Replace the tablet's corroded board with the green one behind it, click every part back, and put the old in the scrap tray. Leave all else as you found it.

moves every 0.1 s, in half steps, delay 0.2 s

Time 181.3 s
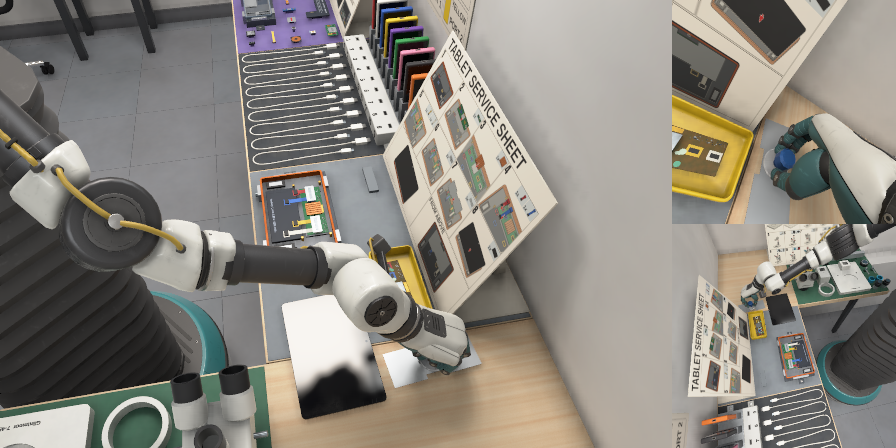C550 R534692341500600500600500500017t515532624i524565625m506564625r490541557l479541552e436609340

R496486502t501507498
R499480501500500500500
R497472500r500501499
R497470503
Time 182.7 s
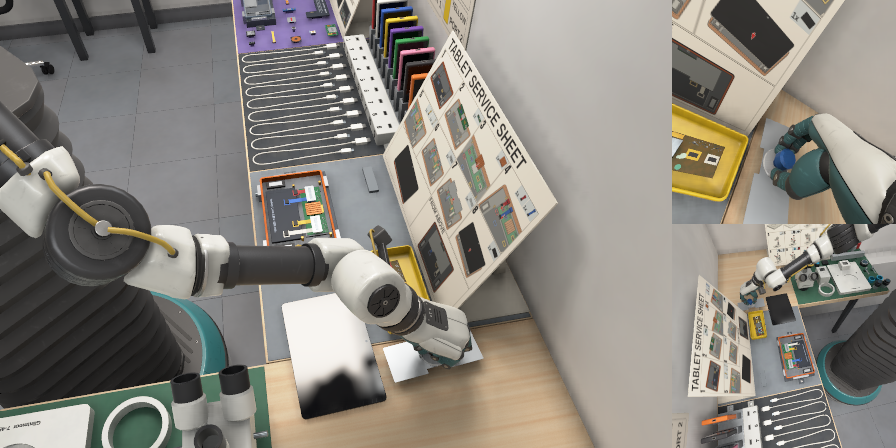C550 R534686341500600500600500500016t516532624i524565625m506563625r490543556l478542551e435606333

R422484516500488500500
R420490536501476501500
R431494557501464501500
R445494568501458501500
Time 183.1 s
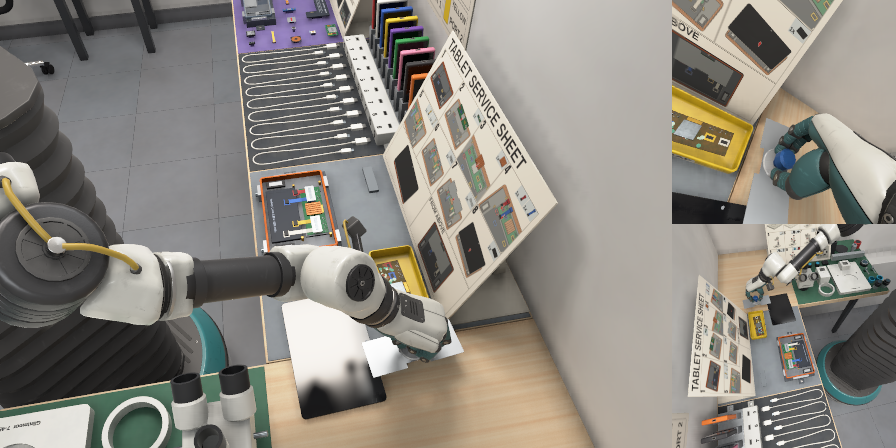C550 R523681341500600499600500503016t516532624i524565625m506563625r490543556l478542551e429597318

R455492575501454501500
R456490576501452501500t500507498r500501500
R458490575500452500500
R456490576500452500500
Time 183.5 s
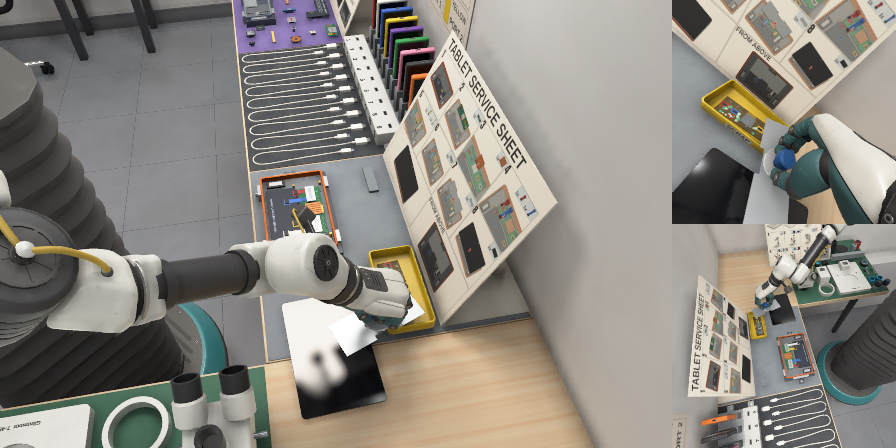C550 R511680354500600500595500530016t516532624i524565625m506563625r490543556l478542551e427592312

R456490576500454500500
R456490576500454500500
R456492576500452500500
R461494577501452501500
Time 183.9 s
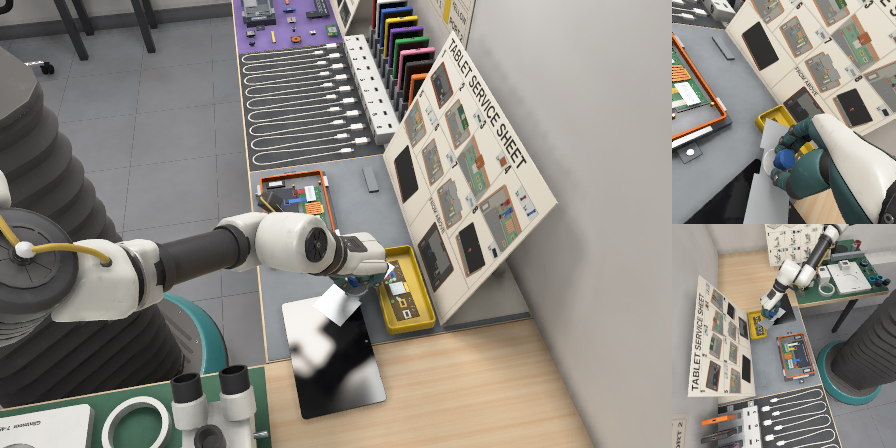C550 R503679369500600500580500560017t515532624i524564625m506563625r490543556l478542551e427593312

R465496579499452501500
R469496580499454501500
R471494584500452500500
R472496582500452500500
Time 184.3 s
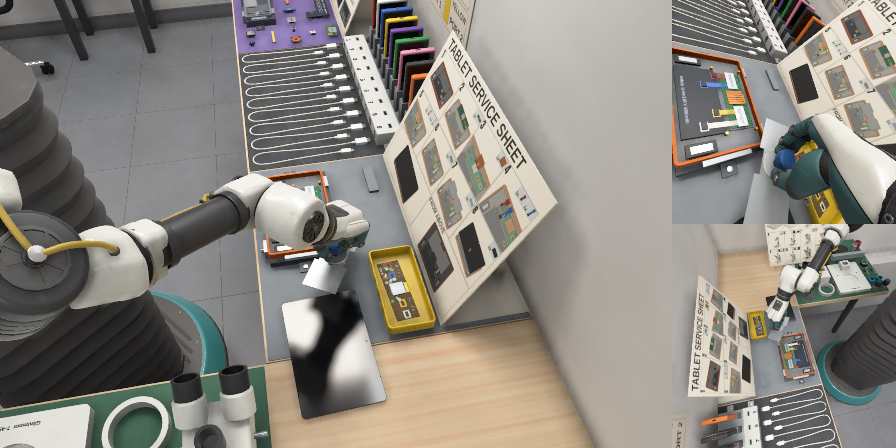C550 R495679385500600500556500583017t515532624i524564625m506563625r490543556l478542551e426598317

R472496582500452500500
R472496582500454500500
R475498577500466500500
R477500565500482500500
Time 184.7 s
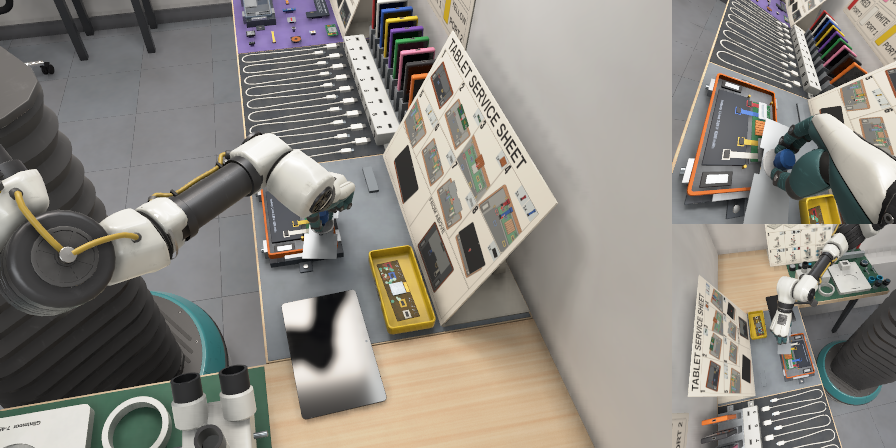C550 R489679401500600500526500597017t515532624i524564625m506563625r490543556l478542551e426609328

R483508546500492500500
R489512528
R495510512
hold
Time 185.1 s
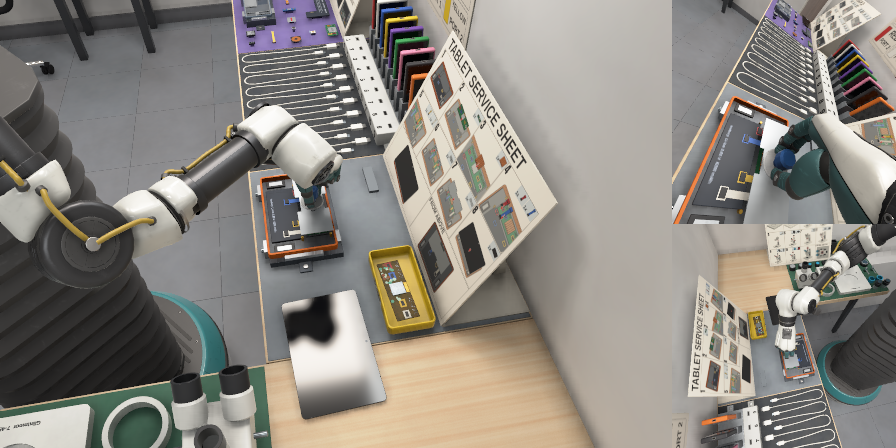C550 R485680415500600500509500600017t515532624i524564625m506563625r490543556l478542551e424618341

hold
R499496501
hold
hold
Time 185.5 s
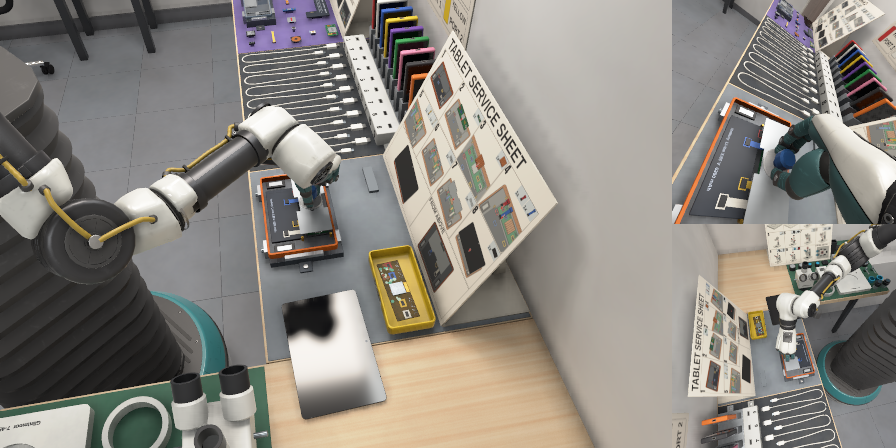C550 R485681416500600500509500600017t515532624i524564625m506563625r490543556l478542551e424619343

hold
R500498500
hold
Rt499507498i499495498
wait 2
R499506501
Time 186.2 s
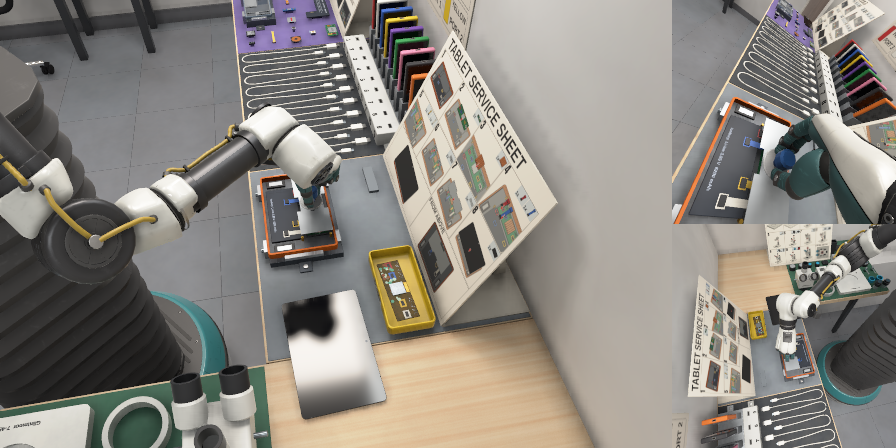C550 R485681416500600500509500600016t515532624i523564625m506563625r490543556l478542551e424619343

R499516501
R499518501500502500500
R497514500
R497508500t501506499i499496499m500498499
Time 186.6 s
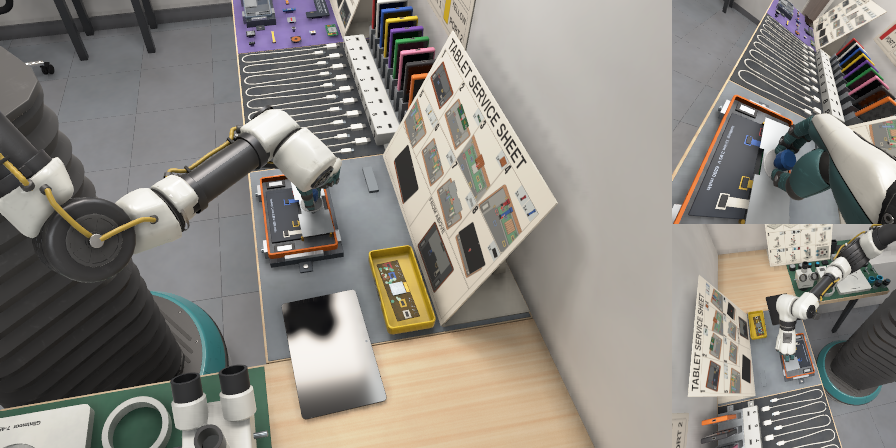C550 R485684416500600500509500600016t514532624i523564624m506563625r490543556l478542551e423620344

Rt501505499i499497499
Ri499496499
Rt502506499m500497499
Rt502507499i500495499
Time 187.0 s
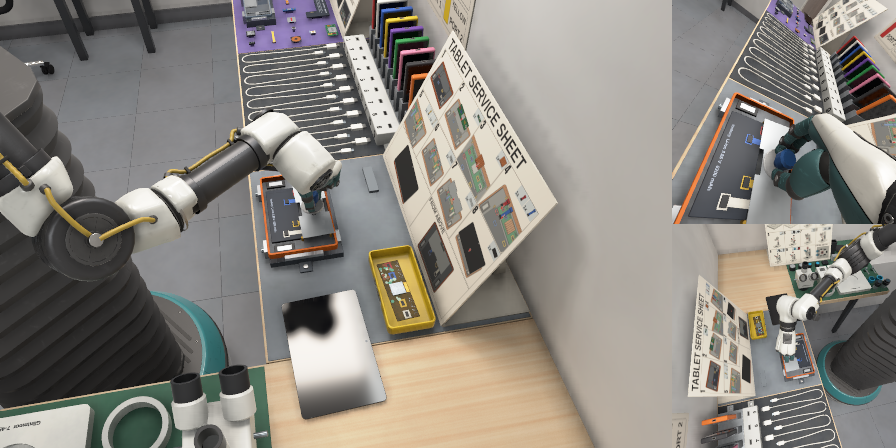C550 R485685416500600500510500600017t514532624i523564625m506563625r490543556l478542551e423621345

R497500500
R494492500500502500500t502507498
R494484500500504500500
R497480500501504499500
R500480503
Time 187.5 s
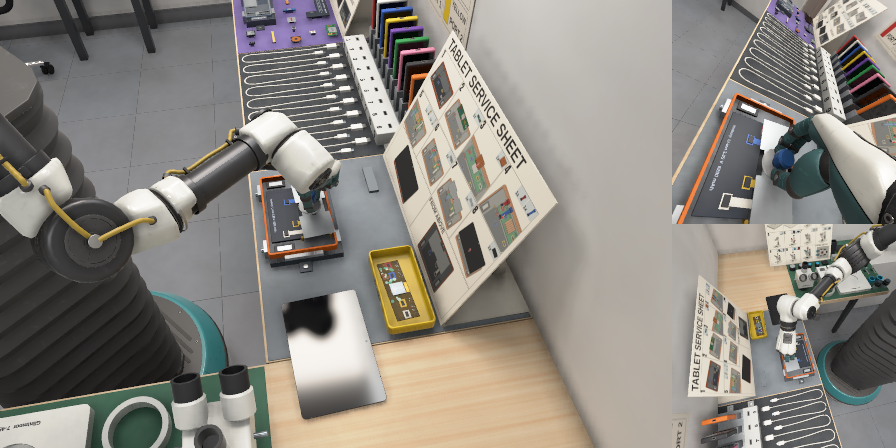C550 R484684416500600499510501599016t515532624i524564625m506562625r490543556l478542551e423620345

R497486503
hold
hold
R497500500500502500500
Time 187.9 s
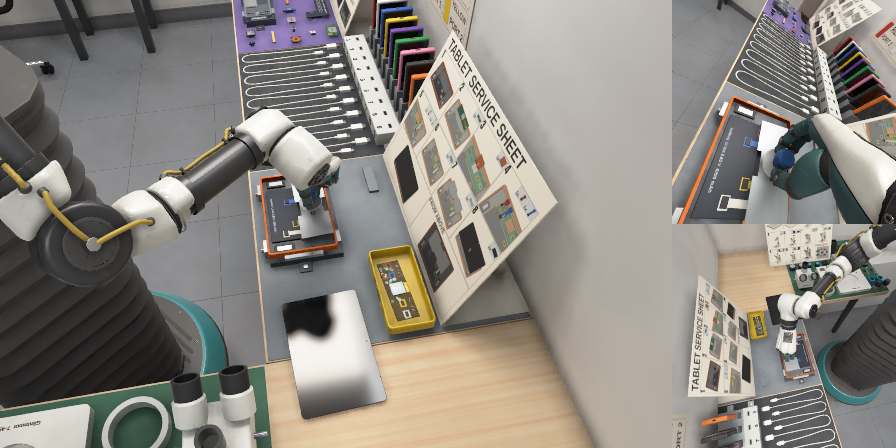C550 R485682416500600500512500599016t515532624i524564625m506562625r490543556l478542551e422620343

R500508500
R500510500500502500500
R500508500500502500500
Rt500506499m501499500
Rt500504499i499496499l500500501
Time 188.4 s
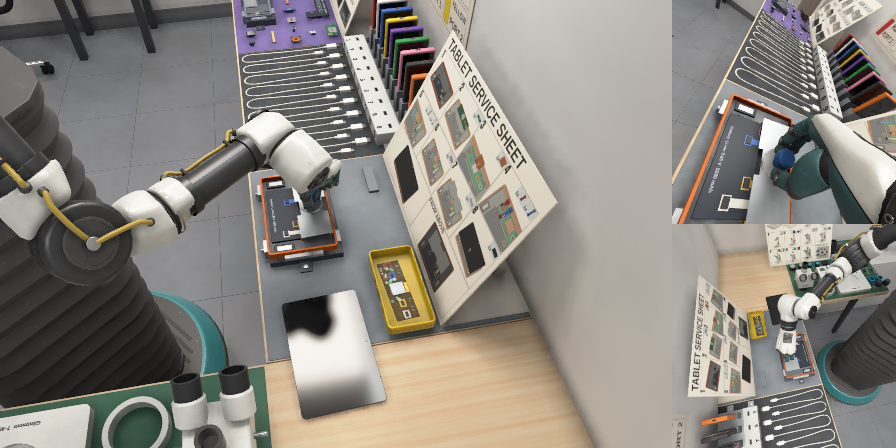C550 R485684416500600500513500599016t515532624i524564625m506562625r490543556l478542551e422620344

Rr500499501
hold
R497500500
hold
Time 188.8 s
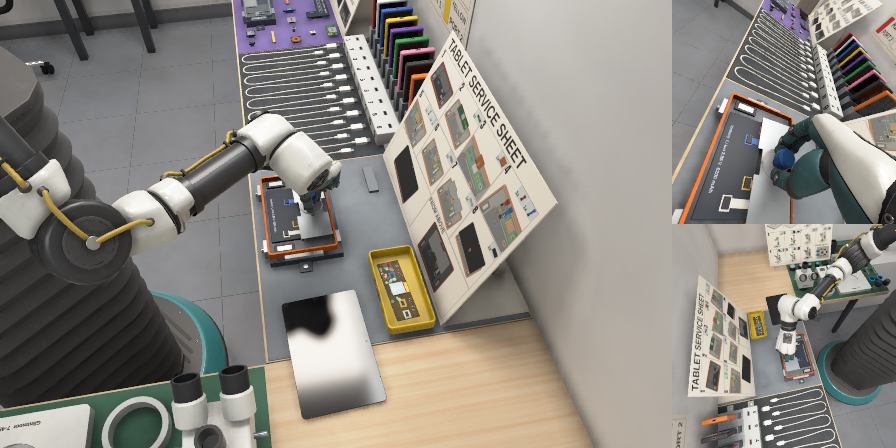C550 R485685416500600500513500599017t515532624i524565625m507563625r490543556l478542551e422621344

R497498500
R499490501t500505499
R499482501501502501500t501506499i499495499m500498499
R499478501t501504499i499496499m500499499
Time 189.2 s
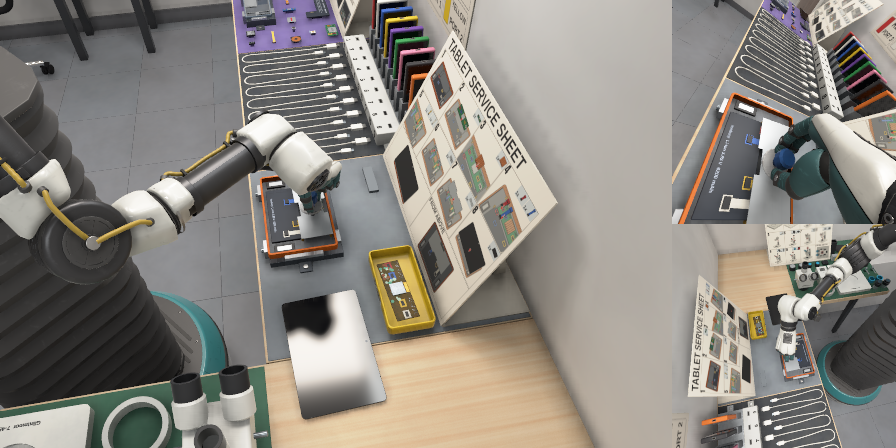C550 R485685416500600500513500599017t515532624i524565625m507563625r490542557l478542552e422621344

R499478501501502499500t501505499
hold
hold
R499496501
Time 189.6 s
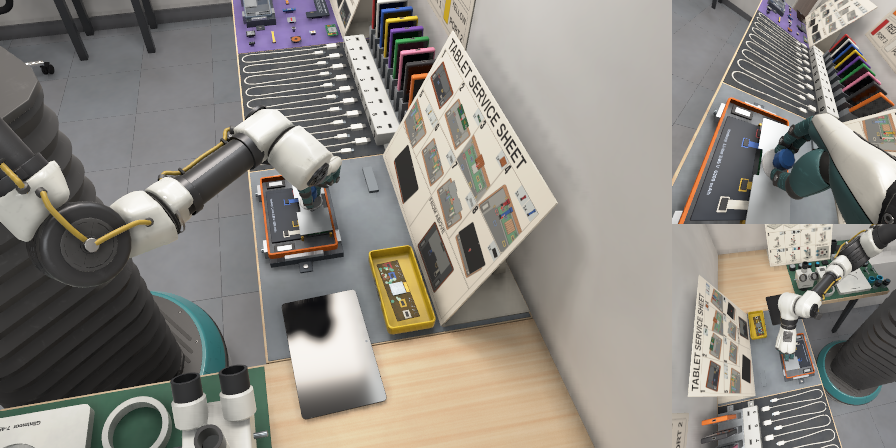C550 R485681416500600501515499599017t515532624i524564625m507563625r490542557l478542552e422620342

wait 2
R497508500
R497516500
R497520503
R497516503
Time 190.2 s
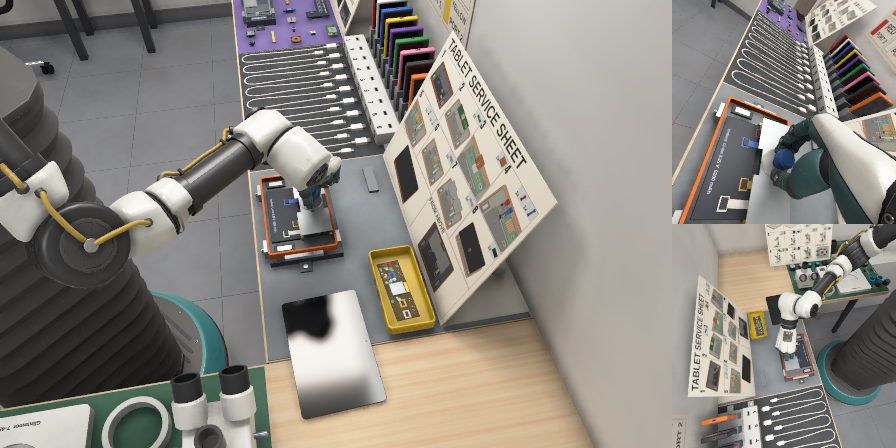C550 R485682416500600501515499599017t515532624i524564625m507563625r490542557l478542552e422620342

hold
hold
R498504496514500499500t501508498i499494498m500497499
R497506492527500497500t502515495i499491497m499494498l501499501
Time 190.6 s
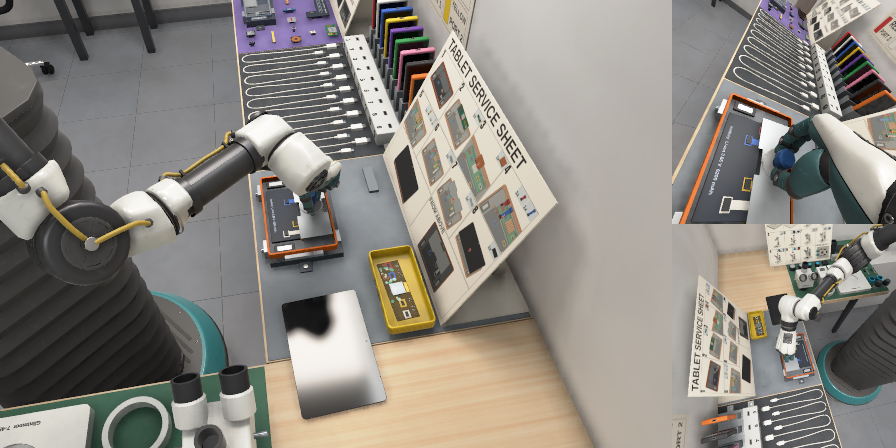C550 R485685416500600500515500599017t515532624i524565625m507563625r490542557l478542552e421621344

R496508489534500495500t503520493i498488496m499491497l501500500
R496510489537500495500m499490496
R496512489537500495500t502516495i498485495m500489495r500501499
R495514490537502495500t502514496l500500499
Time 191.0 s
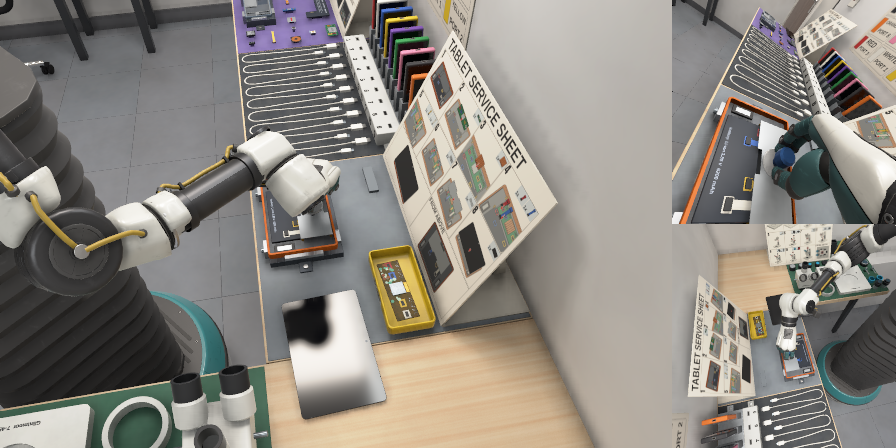C550 R485685415503598517514483598016t515535623i524567626m506565626r490542557l478541552e422618338

R495514490535502496500t502512497m500486494
R495516490532502497500t502515495i497486496m499487494
R497518495521500497500
R496522499
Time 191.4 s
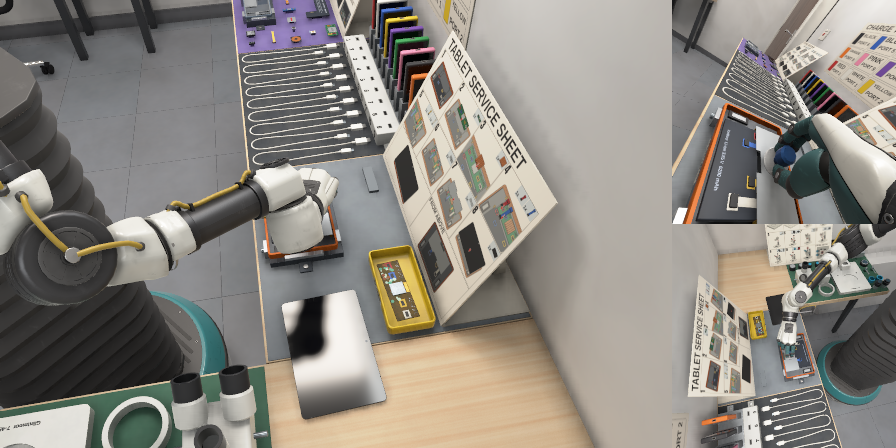C550 R485685414506592539513460591013t516537622i525567625m506565625r490543556l478542551e424613332

hold
hold
R497512503
R497502503
R497492503500502500500
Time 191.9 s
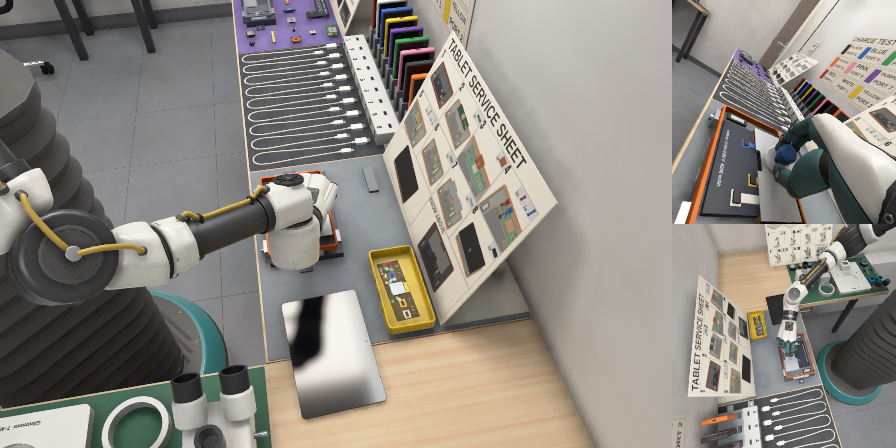C550 R485685413507589545513454588013t516539621i524569626m505566625r490543556l478542551e425612331

R497482503
R497482503
Rt501517493i499489497m501492497
hold
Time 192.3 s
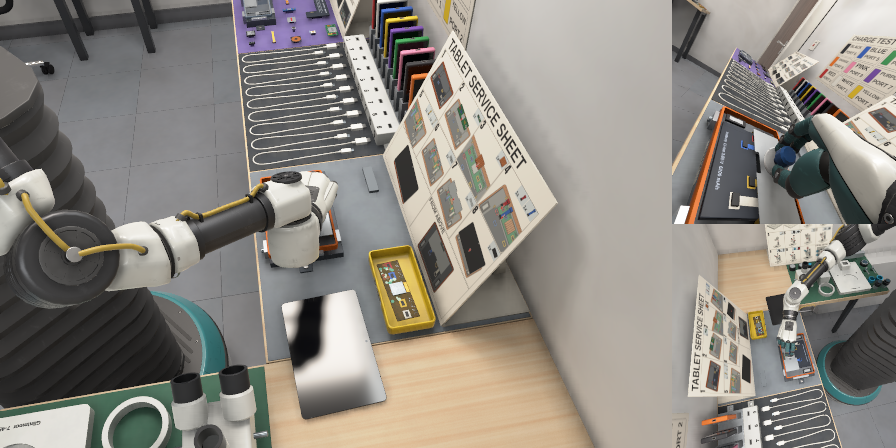C550 R485684413507589545514454588014t516536623i524567625m505563625r490543556l478542551e425611330

hold
hold
R498488496485498502500t501514495i498492498m500494498
R499476492468498506500t500511496i498493498m500495498
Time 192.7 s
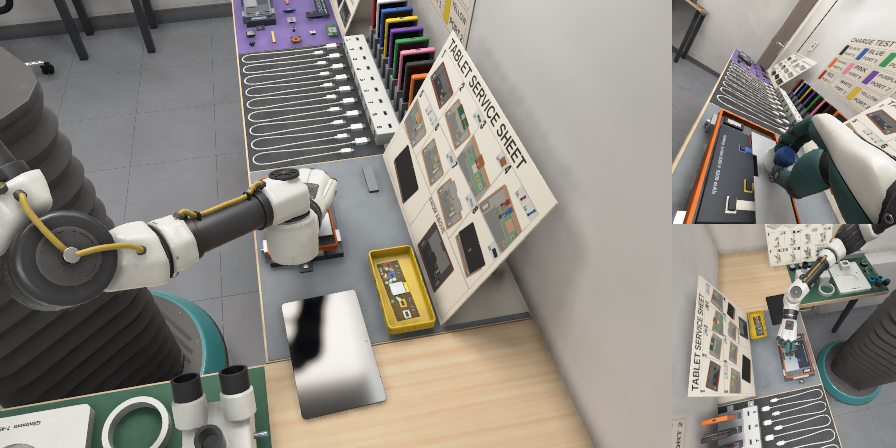C550 R484682413507589545513454588014t516536623i525566625m506563625r490543556l478542551e425610329

R503472479459508507500t500509497i498494499m500496499
R506482460458522508500t500508498i498495499m500497499
R508490446459532510500t500507498i499496499m500498499
R510494437462540509500t501507498
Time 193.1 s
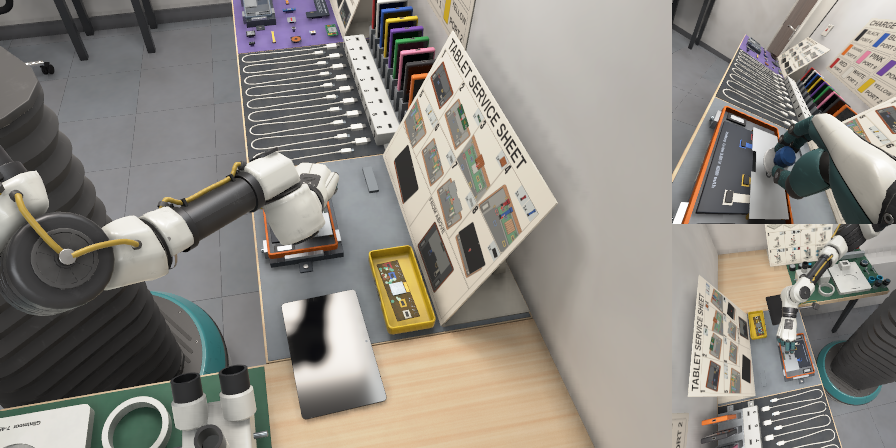C550 R485680410504596529516471594014t516536623i525566625m506563625r490543556l478542551e425608326

R513496428469546510500t501506498
R511498421483550507500i499496499
R509498420493550502500
R508498422499548499500
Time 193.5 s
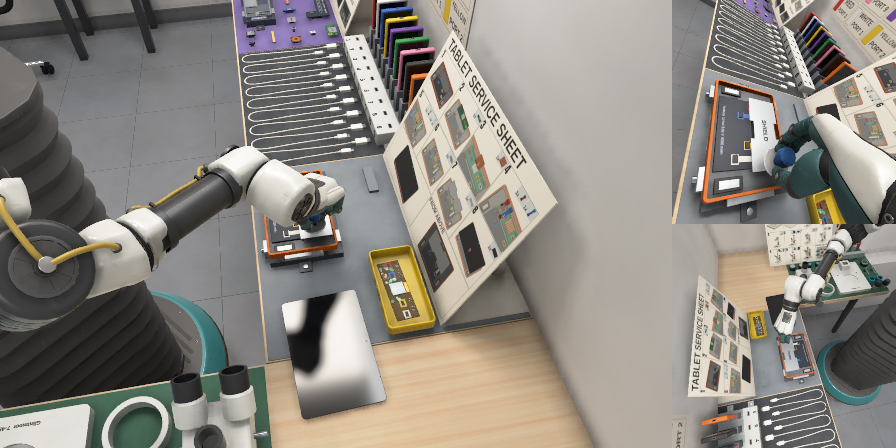C550 R487679396500600503541497591015t515535623i524567625m506564625r490543556l478542551e423605320

R508498422500548500500
R507498423500550500500i499497500m500498500
R510500423500550500500
R510502423500548500500
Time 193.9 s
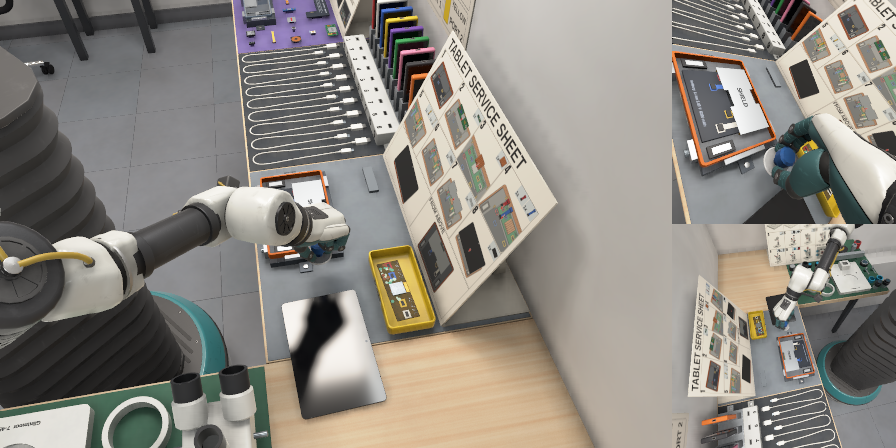C550 R489679379500600500570500572015t515535623i524567625m506564625r490543556l478542551e422594310

R508506424500548500500i499496499
R508508424500550500500
R508512424500542500500
R509516430500524500500
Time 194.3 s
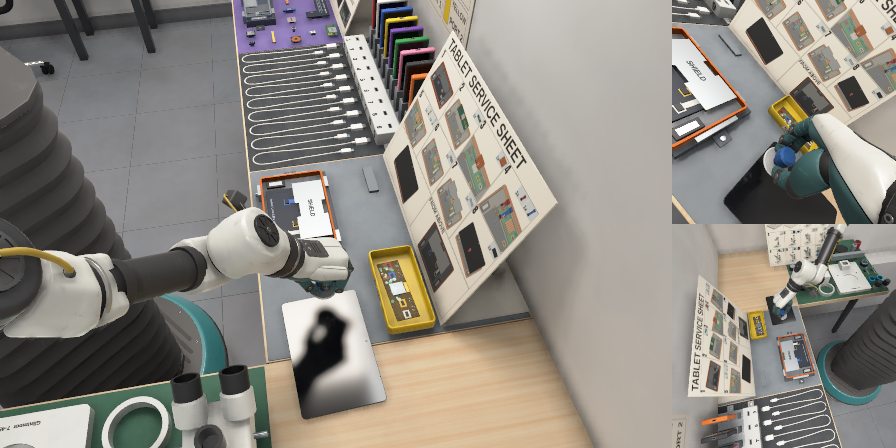C550 R491680363500600500590500544016t516535623i524567626m506564626r490543556l478542551e423585305

R506518439
R504516453
R502510470
R501502490
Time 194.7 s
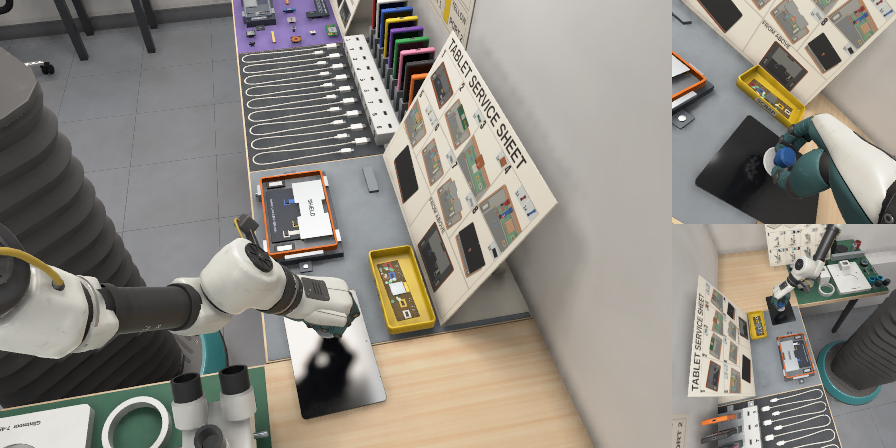C550 R492684349500600500597500526016t516535623i524567626m506564625r490543556l478542551e423582304

hold
R499496501
hold
Rt501507498
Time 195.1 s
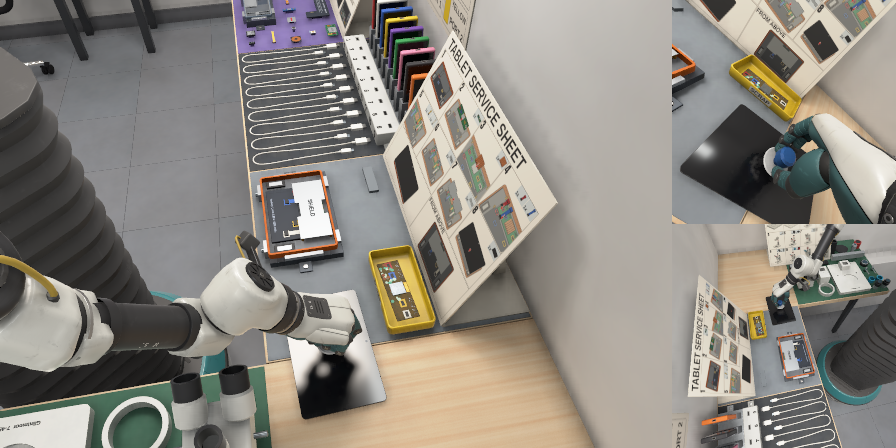C550 R493685345500600500597500526016t516535623i524567626m506564625r490543556l478542551e421583304

R501508501t501508498
R501524501
R500530503
R499526501499500499500
R500508503
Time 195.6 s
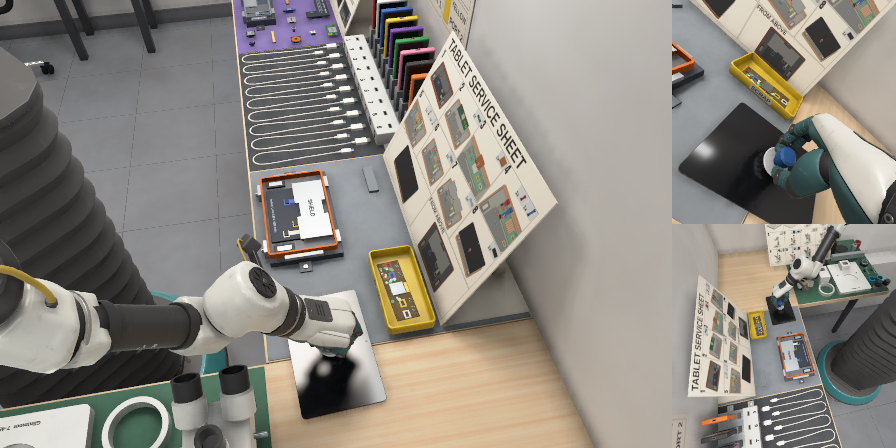C550 R493688344500600500597500526015t516535623i524567626m506564626r490543556l478542551e418588304

R497494500t500506498i499494498m500496498
R499488501
R500480503
R500472503
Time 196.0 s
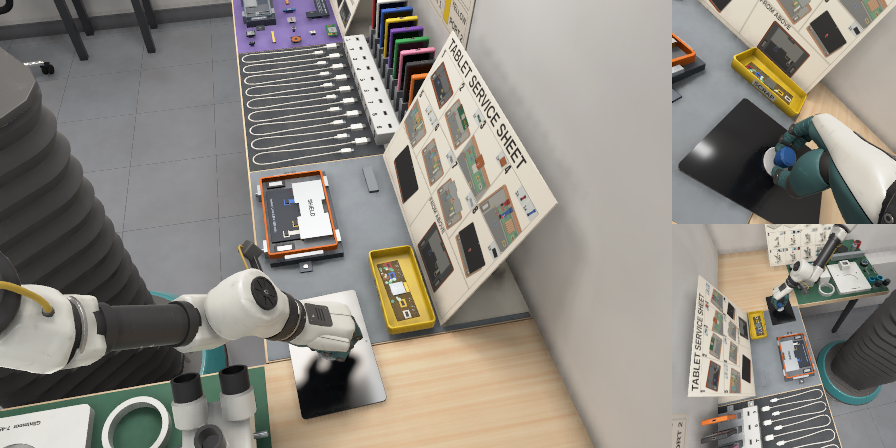C550 R493691345500600500597500526015t516535623i524567626m506564626r490543556l478542551e416593306

R497468503
R496476502
hold
R499494501
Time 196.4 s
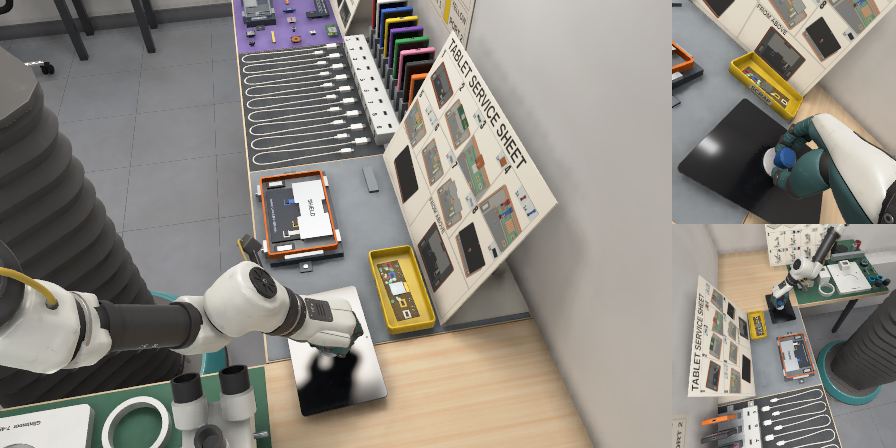C550 R493687345500600500597500526015t515534623i524566625m505563625r490543556l478542551e420586304

hold
hold
hold
R495488514
R492480530
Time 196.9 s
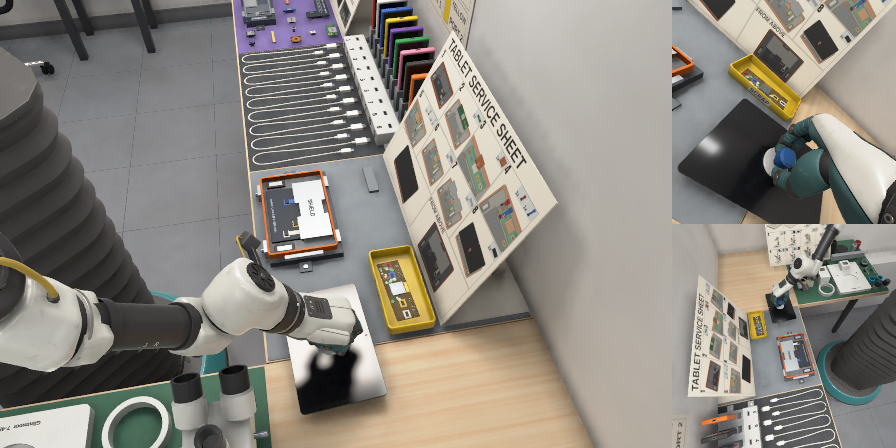C550 R493686345500600500597500526015t515534623i524566625m505563625r490543556l478542551e421584304

R487474548
R482472562
R478474579501502501500
R476478594501504501500
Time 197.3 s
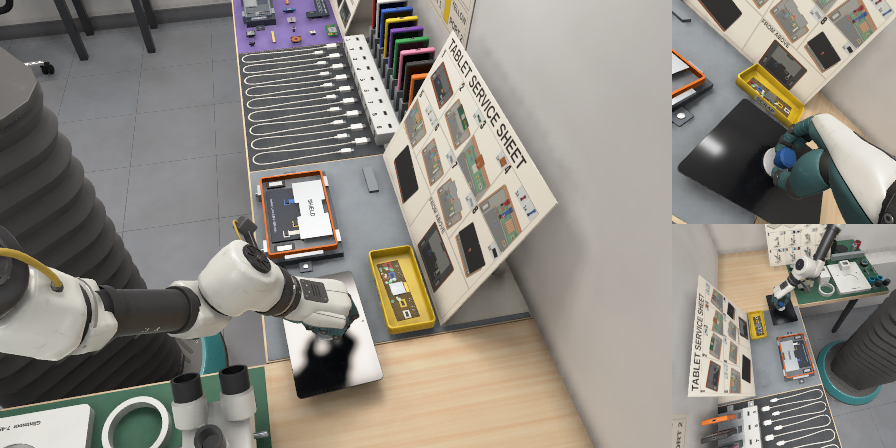C550 R491683351500600500597500526015t515534623i524566625m505563625r490543556l478542551e423582304

R473484599500504500500
R472488604
R474494605500502500500
R474496605500502500500
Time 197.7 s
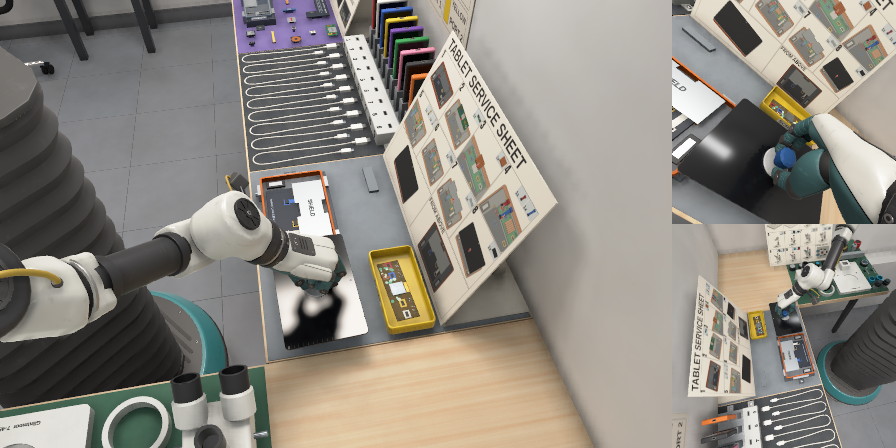C550 R487679369500600500597500524015t515534623i524566625m505563625r490543556l478542551e417593307

R474498605500502500500
R472498606500502500500t501507498i499496499
R475500598
R477500592500502500500
